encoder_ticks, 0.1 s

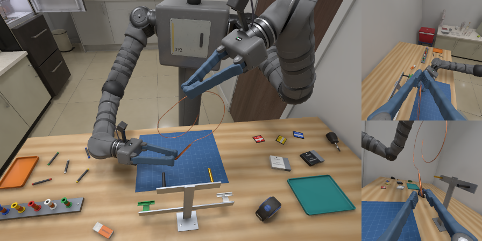R joints 45 16 -40 63 -72 76 -131, 625 46 997, 1 100 6, 92 -3 39, 22. L joints 68 31 -27 102 -133 104 -43, 606 89 1241, 43 -71 -56, -88 -46 -10, 0. Camera 933 140 1462, -71 -15 -69, -22 98 1
2566,2234,1598,2765,1227,2914,557,22,2825,2399,1738,3212,536,3235,1562,0

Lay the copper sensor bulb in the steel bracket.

2566,2221,1595,2768,1224,2897,566,22,2825,2399,1738,3212,536,3235,1562,0
